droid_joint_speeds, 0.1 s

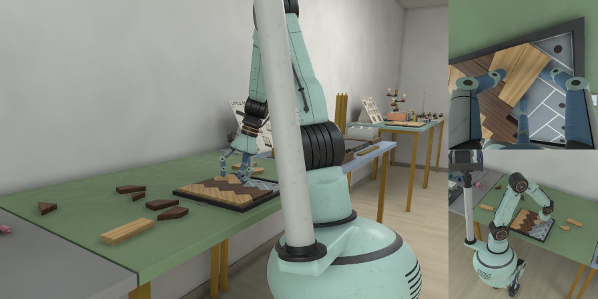R joints 41 12 125 39 41 63, 318 -198 830, 20 21 -96, -67 -68 -29, 67, tips 0 -41 147, 36 21 147, -36 21 147. Torso joints 147. Base. Camera -373 793 1130, 59 -79 -17, -80 -60 2

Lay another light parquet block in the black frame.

[0.02, -0.06, -0.01, -0.05, 0.06, 0.05, 0.53, 0.000, 0.000, 0.000, 0.000, 0.000, 0.000, 0.000, 0.000, 0.000, 0.000, 0.000, 0.000, 0.00]
